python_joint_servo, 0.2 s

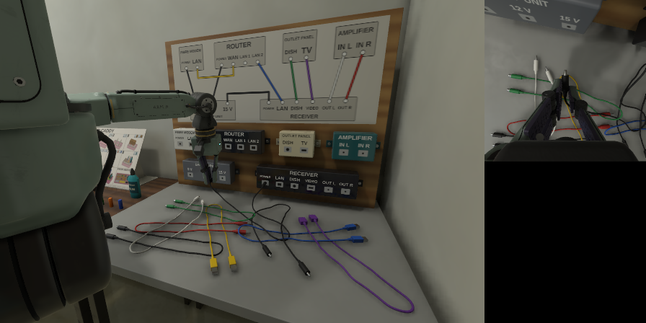R joints -63 105 88 94 -99 -84 -42, 779 140 892, 16 2 -99, 18 -98 1, 11. Torso joints 609. Base. Camera 154 -213 1130, 90 35 -25, 35 -94 -2
arm.servo_j([-1.100, 1.825, 1.532, 1.646, -1.721, -1.464, -0.738])
arm.gripper.move(0.011)
torso.move(0.609)
base.move(0.000, 0.000, 0.000)

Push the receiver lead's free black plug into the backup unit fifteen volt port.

arm.servo_j([-1.025, 1.770, 1.567, 1.495, -1.680, -1.432, -0.498])
arm.gripper.move(0.001)
